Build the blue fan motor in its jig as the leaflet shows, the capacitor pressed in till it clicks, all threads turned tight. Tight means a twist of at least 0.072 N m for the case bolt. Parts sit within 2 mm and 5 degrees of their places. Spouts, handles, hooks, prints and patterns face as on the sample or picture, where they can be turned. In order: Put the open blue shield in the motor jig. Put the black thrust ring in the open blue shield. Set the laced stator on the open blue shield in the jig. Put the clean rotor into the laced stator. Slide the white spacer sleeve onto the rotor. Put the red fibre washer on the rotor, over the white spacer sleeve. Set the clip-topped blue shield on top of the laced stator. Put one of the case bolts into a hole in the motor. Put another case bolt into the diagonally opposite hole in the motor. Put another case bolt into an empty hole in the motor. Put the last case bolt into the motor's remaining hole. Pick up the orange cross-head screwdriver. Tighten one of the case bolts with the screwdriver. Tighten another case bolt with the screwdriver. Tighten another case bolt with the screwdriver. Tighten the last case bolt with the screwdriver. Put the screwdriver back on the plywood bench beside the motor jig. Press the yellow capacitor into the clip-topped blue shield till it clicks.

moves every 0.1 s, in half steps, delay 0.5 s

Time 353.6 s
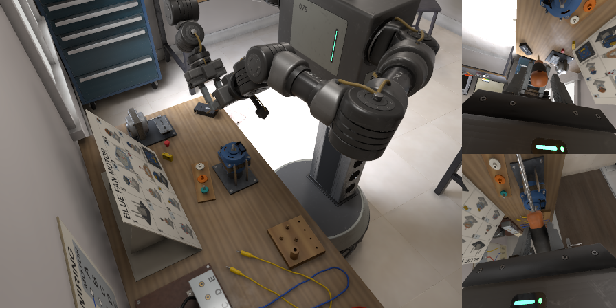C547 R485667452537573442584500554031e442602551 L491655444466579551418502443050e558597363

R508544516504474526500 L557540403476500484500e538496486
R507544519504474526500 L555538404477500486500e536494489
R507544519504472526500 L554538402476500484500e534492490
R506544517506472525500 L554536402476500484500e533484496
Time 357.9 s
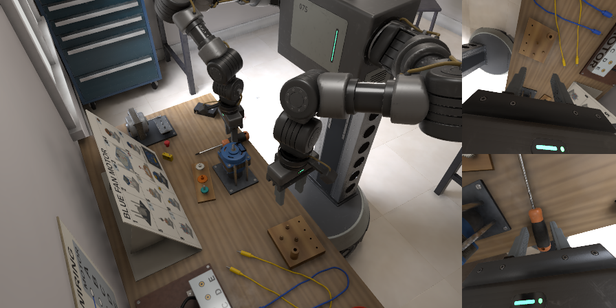C547 R490712470500600500465500594032e455602503 L529674376500600500419500442050e584587356

R392500466500538500500
R390500468500540500500
R394502467501540502500
R404510471499538503500
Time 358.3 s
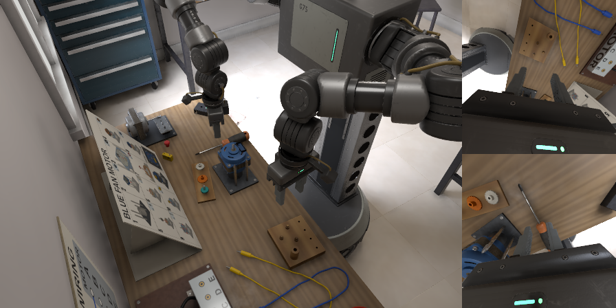C547 R473706465500600500491500600029e453599509 L529674376500600500419500442050e584587356

R423520475498536501500
R453528485500528500500
R479530492501518502500
R493520497
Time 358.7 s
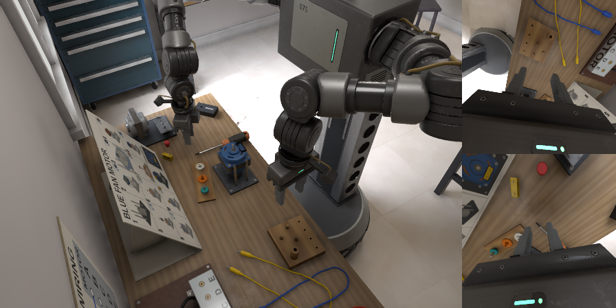C547 R451706458501600500520500598029e452603509 L529674376500600500419500442050e584587356

hold
R500500500498500501500
hold
hold
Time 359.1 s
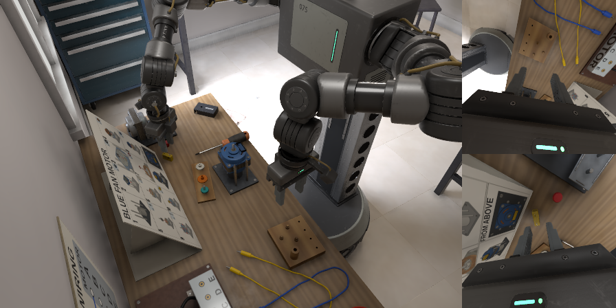C547 R437711454501600500541499591029e452610505 L529674376500600500419500442050e584587356

R500512500
R498524501499502498500
R498532501
R498530501
